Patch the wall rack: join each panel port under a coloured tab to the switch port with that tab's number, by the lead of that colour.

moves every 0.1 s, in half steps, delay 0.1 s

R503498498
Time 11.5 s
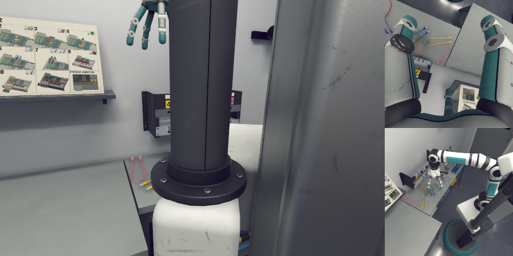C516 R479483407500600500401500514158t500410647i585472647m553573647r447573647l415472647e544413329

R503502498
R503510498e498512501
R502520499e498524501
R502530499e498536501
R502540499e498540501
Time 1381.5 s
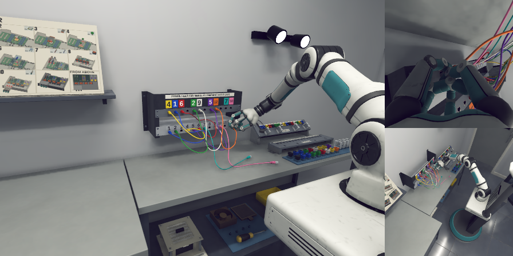C516 R557577515422562508439426471010t500499635i486505615m508514640r493521643l521508590e604494418

R502496496
R503496493500500500500
R504498492
R504500492
R504500492
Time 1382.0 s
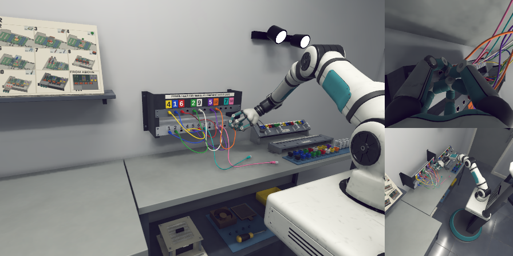C516 R558577514422562508439426471010t500499635i486505615m508515640r492520643l521508590e604493417

R503498493
R503498493
hold
hold
hold
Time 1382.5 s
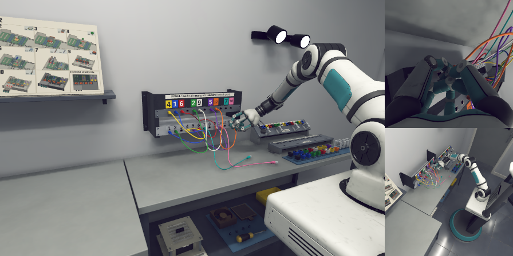C516 R559577513422562508439426471010t500499635i486505615m507515640r491520643l521508590e604492417

hold
hold
hold
hold
R499498496
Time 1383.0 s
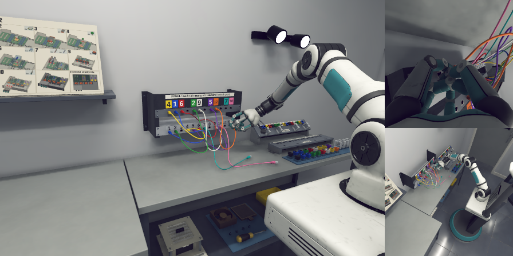C516 R559577513422562508439426471010t500500635i486505615m507515640r491520643l521508590e604492417

hold
R499496498
hold
R501498497
R501498497499498498500
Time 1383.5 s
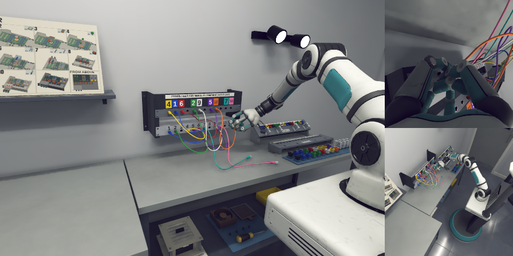C516 R558577513422562508439426471010t500499635i486505615m507515640r491520643l521508590e604492417

R497496499489494491500
R497494502480492485500
R498496504484494487500
R497498502493498493500
R497498499
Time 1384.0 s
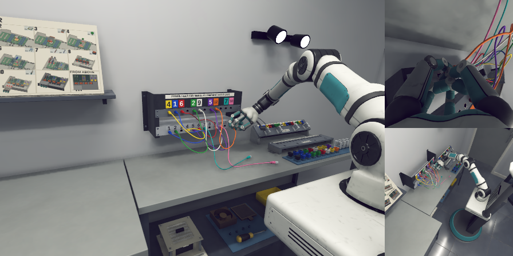C516 R558577513427568498434429476010t500500635i486505615m507515640r491520643l521508590e603497419

R498496501
R498500501
R497502499
R498502497
R499500496
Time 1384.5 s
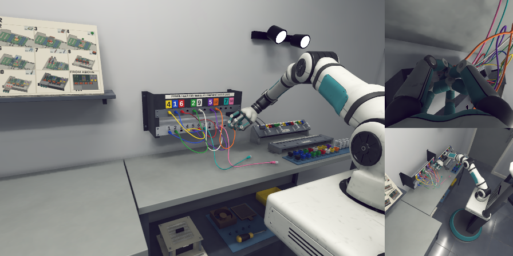C516 R557577514428569497433429476010t500500635i486505615m507516640r491520643l521508590e602498420

R498500497
R496500498
R495500496
hold
hold
